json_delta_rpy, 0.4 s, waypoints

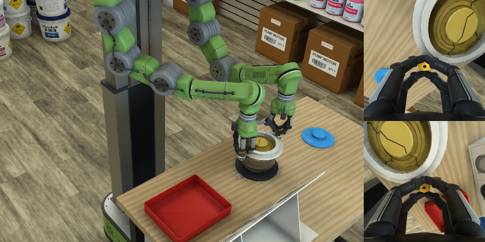R 521 42 977, 0 0 -100, 89 -45 0, 0, tips 19 -2 145, 18 5 145, -18 6 146, -18 -7 146. L 523 239 978, 0 0 -100, -79 -62 0, 0, tips 19 5 145, 18 -4 145, -18 -3 145, -18 3 145. Base. Camera 1319 -942 2049, -60 52 -60, 64 77 2

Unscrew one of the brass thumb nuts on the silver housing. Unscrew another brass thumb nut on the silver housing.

{"right": {"position": {"x": -0.7, "y": 0.2, "z": 5.4}, "rotation": {"roll": 0.0, "pitch": -0.3, "yaw": -23.3}, "grip": 0.15, "thumb": {"thumb_x": -0.7, "thumb_y": -15.1, "thumb_z": 1.9}, "index": {"index_x": 0.0, "index_y": 11.8, "index_z": 1.2}, "middle": {"middle_x": 0.0, "middle_y": 10.9, "middle_z": 0.6}, "ring": {"ring_x": 0.0, "ring_y": -11.1, "ring_z": -0.4}}, "left": {"position": {"x": 0.0, "y": -0.6, "z": 5.2}, "rotation": {"roll": 0.0, "pitch": -0.5, "yaw": -38.4}, "grip": 0.15, "thumb": {"thumb_x": -0.7, "thumb_y": 12.7, "thumb_z": 2.2}, "index": {"index_x": 0.0, "index_y": -12.7, "index_z": 1.8}, "middle": {"middle_x": 0.0, "middle_y": -13.1, "middle_z": 2.0}, "ring": {"ring_x": 0.0, "ring_y": 15.4, "ring_z": 1.3}}, "base": {"forward": -0.1, "left": 0.2, "turn_left": 0.0}}
